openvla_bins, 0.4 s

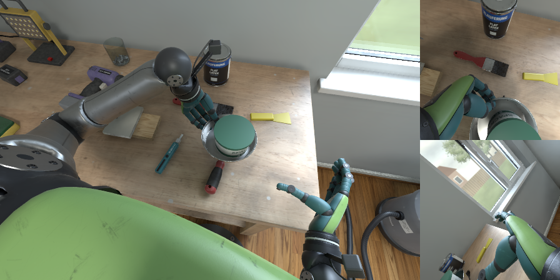R 230 70 455, -36 -78 51, 93 -31 17, 96, tips 15 -35 108, 21 128 109, 4 129 110, -13 129 106, -30 124 85. L 20 -53 566, 59 67 44, 33 30 -90, 0, tips 15 -42 123, 22 -54 125, 5 -57 124, -12 -53 121, -27 -53 110. Camera 1434, 0 -50 -87

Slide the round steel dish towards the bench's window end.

117 150 131 127 125 142 255 128 128 128 128 128 128 128 128 128 128 128 128 128 128 128 181 157 116 129 154 172 0 128 128 128 128 128 128 128 128 128 128 128 128 128 128 128
